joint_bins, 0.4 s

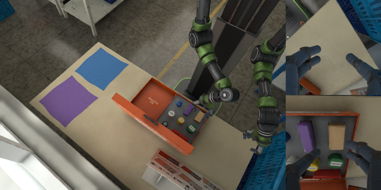R joints -56 13 74 -34 -111 -41, 388 101 897, 19 3 -98, -10 100 1, 50, tips 0 -34 146, 12 33 146, -12 33 147. L joints 24 -12 110 -17 -61 -153, 405 394 936, 0 0 -100, 68 73 0, 49, tips 0 34 145, 12 -32 147, -12 -33 147. Torso joints 785. Base. Camera 949 88 1964, -37 -27 -89, -60 80 1

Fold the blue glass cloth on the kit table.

137 107 162 113 152 66 104 128 128 128 128 128 128 128 128 128 128 128 128 128 128 128 100 128 128 128 128 128 128 128 128 128 128 128 128 128
